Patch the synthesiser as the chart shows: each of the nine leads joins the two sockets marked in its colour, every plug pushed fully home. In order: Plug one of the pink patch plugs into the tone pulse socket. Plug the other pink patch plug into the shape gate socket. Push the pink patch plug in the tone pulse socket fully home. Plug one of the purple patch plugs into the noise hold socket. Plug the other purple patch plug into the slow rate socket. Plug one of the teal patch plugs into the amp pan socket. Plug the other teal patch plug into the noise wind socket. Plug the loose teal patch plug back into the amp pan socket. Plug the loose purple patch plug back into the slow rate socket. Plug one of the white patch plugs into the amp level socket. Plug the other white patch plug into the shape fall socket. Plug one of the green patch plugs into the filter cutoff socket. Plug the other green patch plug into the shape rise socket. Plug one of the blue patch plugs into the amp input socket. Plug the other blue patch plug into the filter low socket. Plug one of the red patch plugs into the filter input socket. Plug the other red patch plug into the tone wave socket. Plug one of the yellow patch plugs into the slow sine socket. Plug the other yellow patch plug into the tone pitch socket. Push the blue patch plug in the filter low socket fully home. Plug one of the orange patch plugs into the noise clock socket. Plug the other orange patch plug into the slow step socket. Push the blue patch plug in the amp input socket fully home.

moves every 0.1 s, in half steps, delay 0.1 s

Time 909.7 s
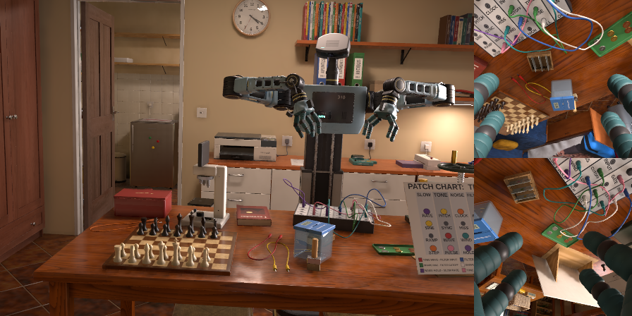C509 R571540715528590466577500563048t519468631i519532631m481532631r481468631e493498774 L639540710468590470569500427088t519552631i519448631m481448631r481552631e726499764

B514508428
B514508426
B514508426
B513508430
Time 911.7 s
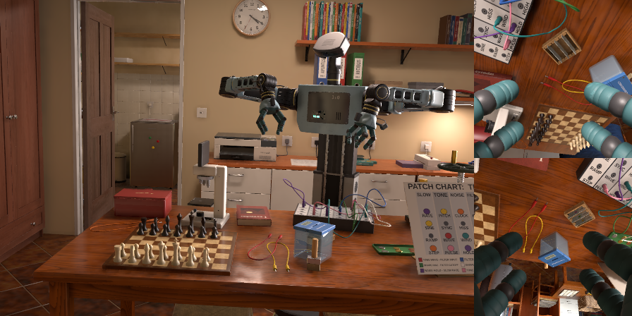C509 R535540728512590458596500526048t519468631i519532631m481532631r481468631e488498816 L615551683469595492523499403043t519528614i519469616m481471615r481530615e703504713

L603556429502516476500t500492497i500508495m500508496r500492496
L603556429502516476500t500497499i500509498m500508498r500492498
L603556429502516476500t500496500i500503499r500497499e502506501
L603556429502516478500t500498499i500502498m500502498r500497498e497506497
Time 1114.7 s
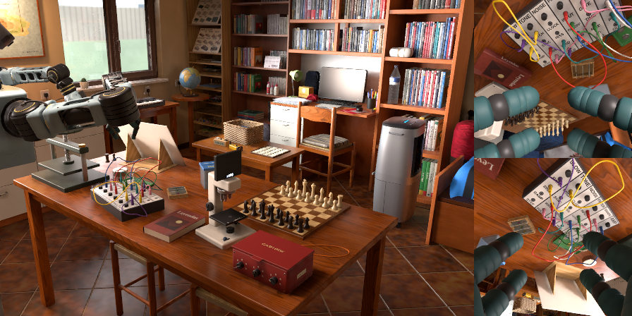C517 R397591641500590544400500499048t519468631i519532631m481532631r481468631e420548544 L347591687544590504492500600016t519517608i519484608m481484608r481518607e249550701

Lr500501502
Li500499501
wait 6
R485520535504510498500t500512500i500488500m500488500r500512500e504492540 L467486527
R471542575508520498500e507486580 L436474555
R458558604512526496500t500508500i500489500m500489500r500511500 L421470569
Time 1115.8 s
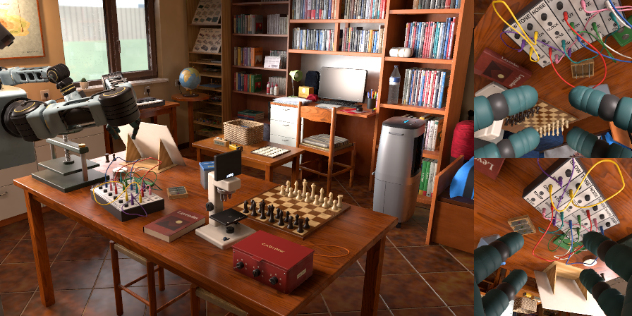C517 R397592642500590544400500500043t519471631i519530631m481530631r481470631e420548545 L347591688544590504492500600020t519518609i519482609m481482609r481518609e248550701

R453562614514528497500t500507498i500488497m500488497r500512497 L429474561
R453562616516530497500t500502500i500497500m500497500r500503500 L454484538
R457564612516530497500t500510497i500487495m500487495r500513495
R457564612516530497500t500499501i500502501m500502501r500497501
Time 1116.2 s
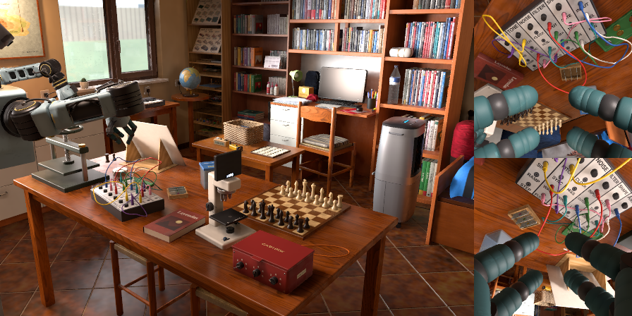C517 R390602661509587549401502516019t519482630i519517630m481517630r481484630e420547566 L335587698544590503492500600020t519518609i519482609m481482609r481518609e236553697

R457566610516530495500e454526634
R455564612516530495500 L500498498
R455564612518530495500r500497501
R455564612518528497500
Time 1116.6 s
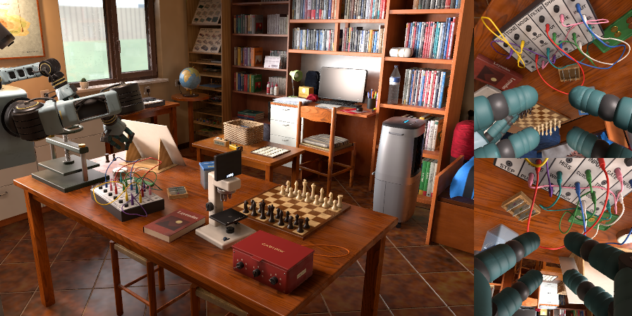C517 R384613680520583553406502533020t519481631i519517630m481517631r481482631e413551589 L335586699544590504492500600020t519518609i519482609m481482609r481518609e236553697

R460570604516526497500
R473584583512520496500m500501500 L500498496
R486602559510514498500e438568557
R498614538e450570538
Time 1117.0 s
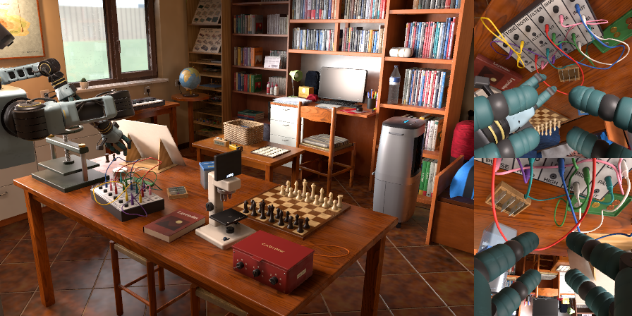C517 R378625699530578554412501548021t519481631i519518631m481518631r481481631e401560606 L334586699544590504492500600020t519518609i519482609m481482609r481518609e236553697

R505620522e459568524
R507612512e465568515
R506600508e465564513
R504578506
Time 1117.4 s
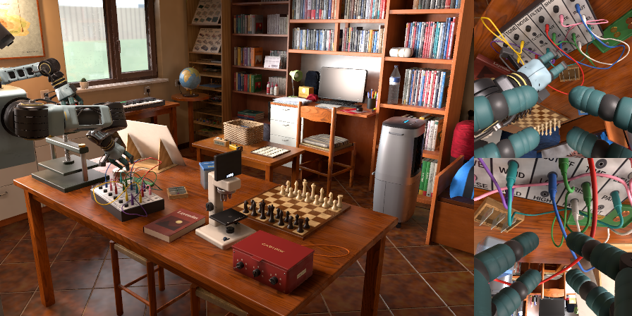C517 R378645704532577555414500551021t519481631i519518631m481519631r481481631e393572612 L334586699544590504492500600020t519518609i519482609m481482609r481518609e236553697

R502558504
R502534500
hold
hold
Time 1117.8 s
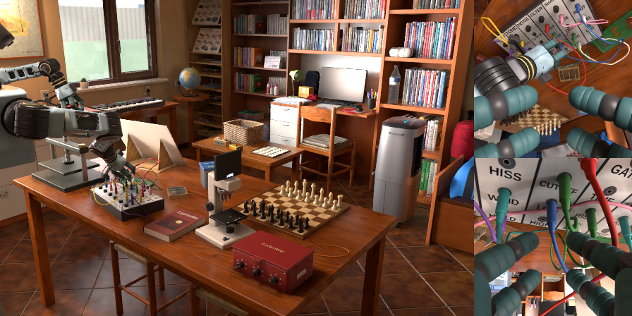C517 R379656706532576556414500550021t519481631i519519631m481519631r481481631e389579613 L334586699544590504492500600020t519518609i519482609m481482609r481518609e236553697

hold
hold
Ri500500501
hold
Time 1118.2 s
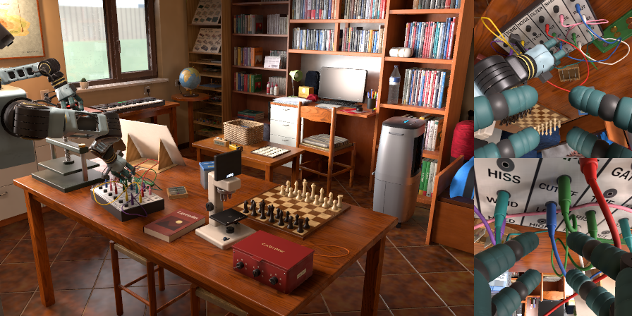C517 R379656706532576556414500550022t519481631i519519631m481519631r481481631e389579613 L334586699544590504492500600020t519518609i519482609m481482609r481518609e236553697

hold
hold
hold
hold
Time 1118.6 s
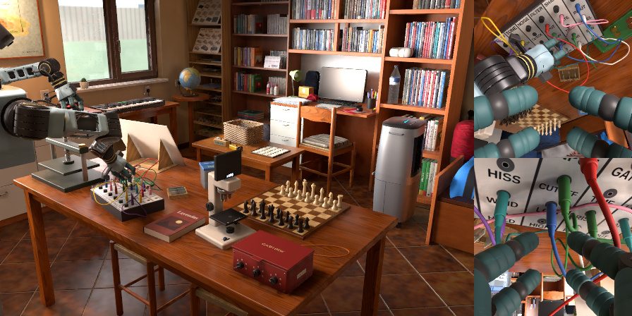C517 R379656706532576556414500550022t519481631i519519632m481519631r481481631e389579612 L334586699544590504492500600020t519518609i519482609m481482609r481518609e236553697

hold
Ri500500499
hold
hold
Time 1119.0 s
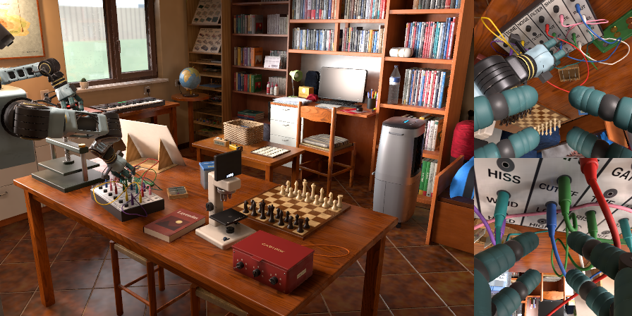C517 R379656706532576556414500550022t519481631i519519631m481519631r481481631e389579612 L334586699544590504492500600020t519518609i519482609m481482609r481518609e236553697

hold
hold
R508516502
R516530511498502498500
R521536521i500499501
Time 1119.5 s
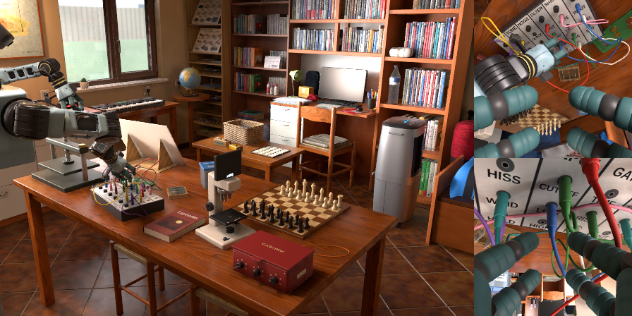C517 R379658706532576556414499550022t519481631i519520631m481519631r481481631e389580613 L334586699544590504492500600020t519518609i519482609m481482609r481518609e236553697

R523530527
R517520521
hold
hold
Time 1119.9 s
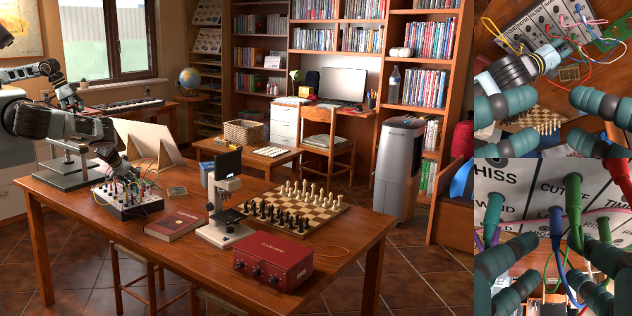C517 R383663711533577555414501551022t519481631i519519631m481519631r481481631e383584614 L334586699544590504492500600020t519518609i519482609m481482609r481518609e236553697

hold
hold
hold
hold
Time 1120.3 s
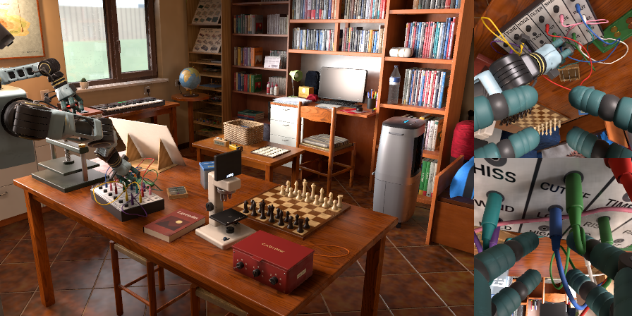C517 R383663711533577555414501551022t519481631i519519632m481519631r481481631e382585615 L334586699544590504492500600020t519518609i519482609m481482609r481518609e236553697

hold
R502498496
Ri500500499
hold
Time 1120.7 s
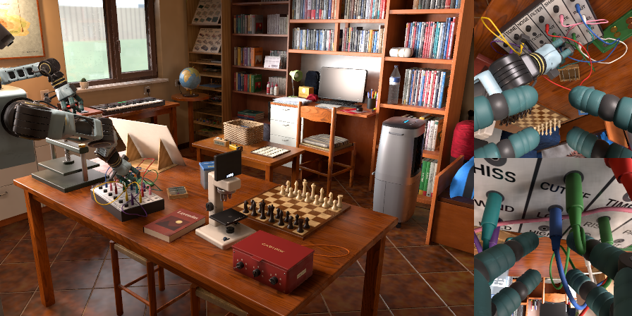C517 R383663711533577555414501551022t519481631i519519632m481519631r481481631e382585615 L334586699544590504492500600020t519518609i519482609m481482609r481518609e236553697

hold
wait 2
R500498498502498502500t500503500i500499500m500498500r500502500
R498496498t500505500i500496500m500495500r500505500
Rt500505500
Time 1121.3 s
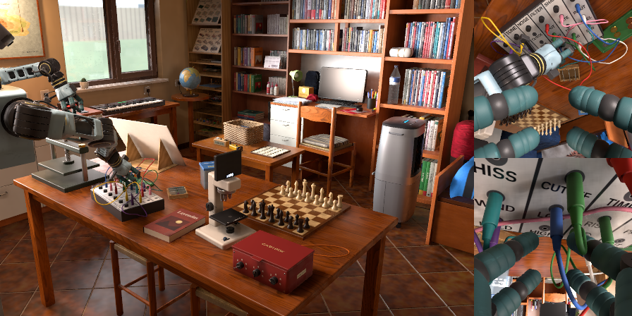C517 R383663711533577555414501551021t519482631i519519631m481519631r481481631e382585614 L334586699544590504492500600020t519518609i519482609m481482609r481518609e236553697

Rt500505500i500496500m500495500r500505500
Rt500505500i500496500m500495500r500505500
Rt500505500i500496500m500495500r500505500
Rt500505500i500496500m500495500r500505500
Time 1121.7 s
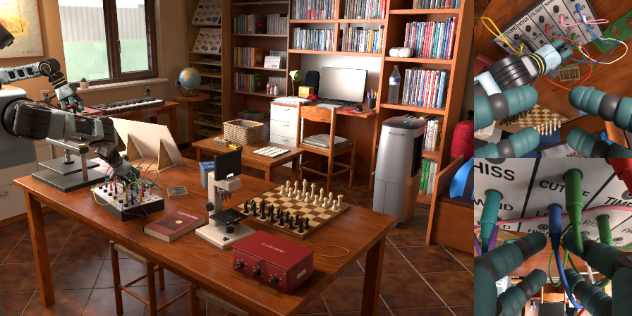C517 R383662711532577556414500550011t519488631i519515631m481513631r481487631e383584614 L334586699544590504492500600020t519518609i519482609m481482609r481518609e236553697

Rt500505500i500495500m500495500r500505500
Rt500501500i500495500m500495500r500505500
R502500498i500499500m500495500r500505500
Ri500500499m500495500r500505500
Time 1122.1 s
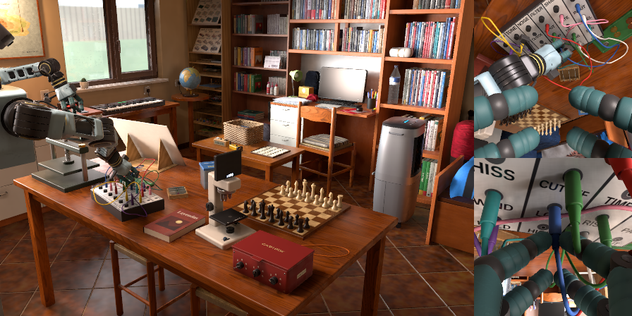C517 R383662711532577556414500550005t519492632i519513632m481508631r481493631e383584614 L334586699544590504492500600020t519518609i519482609m481482609r481518609e236553697

R502502498t500500499m500494499r500506499
R502504498m500493499r500506499
R500504496t500510496i500485494m500485492r500515492
R500506496t500516493i500476489m500477486r500523486
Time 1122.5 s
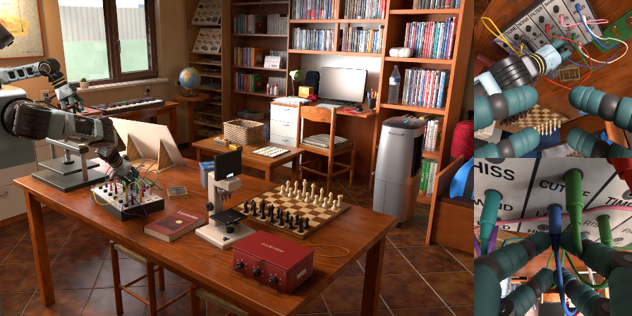C517 R383663711532577556414500550006t519491631i519513631m481507633r481494632e382585614 L334586699544590504492500600020t519518609i519482609m481482609r481518609e236553697

R500508496t500518491i500473486m500473482r500527482
R502512496t500519489i500470482m500470479r500530479
R502514496t500522487i500466479m500467475r500533475
Rt500524485i500463475m500464471r500536471
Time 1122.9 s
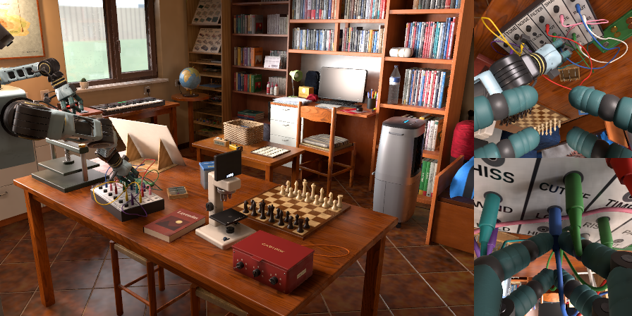C517 R383663711532576556414500550001t518494630i519511631m481505632r481495632e382585614 L334586699544590504492500600020t519518609i519482609m481482609r481518609e236553697

Rt501526482i500460470m500461466r500539466
Rt501527481i500459468m500460464r500540464
Rt501527482
hold
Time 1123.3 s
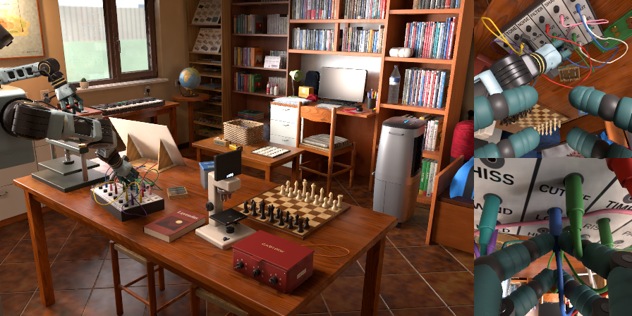C517 R383663711532576556414499550000t518495630i519511630m481505631r481496631e381586614 L334586699544590504492500600020t519518609i519482609m481482609r481518609e236553697

hold
hold
hold
hold
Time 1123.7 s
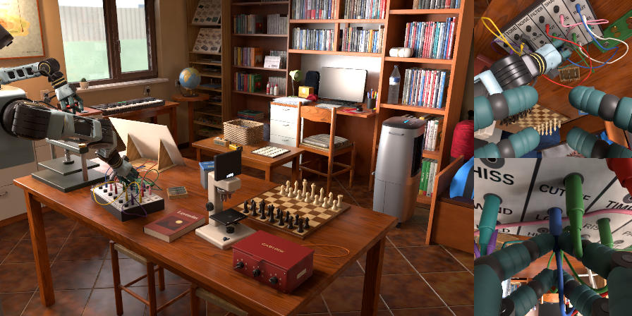C517 R383663711532577556414499550000t518495630i519511630m481505631r481496631e382586614 L334586699544590504492500600020t519518609i519482609m481482609r481518609e236553697

hold
R502508498
R502504498
R502500498
R502498496
hold
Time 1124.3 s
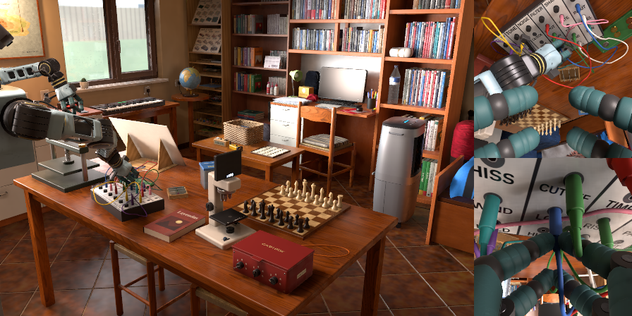C517 R383663711532577556414499550000t518495630i519511630m481505631r481496631e382585614 L334586699544590504492500600020t519518609i519482609m481482609r481518609e236553697

R500498496
hold
hold
R500502498t500523485i500462473m500464469r500536469
R502504498t500509494i500478488m500481486r500518486
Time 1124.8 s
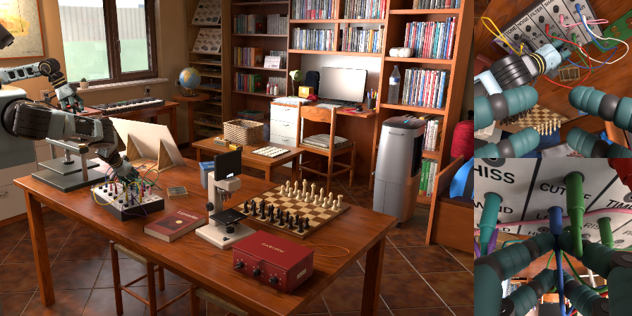C517 R383663711532577556414500550000t519495630i519511630m481505631r481496631e382585614 L334586699544590504492500600020t519518609i519482609m481482609r481518609e236553697

Rt500491501i500501499m500506498r500493498
Rt500485501i500510500m500516500r500484500
R500498494t500485501i500512501r500485501
R498484490t500490501i500511501
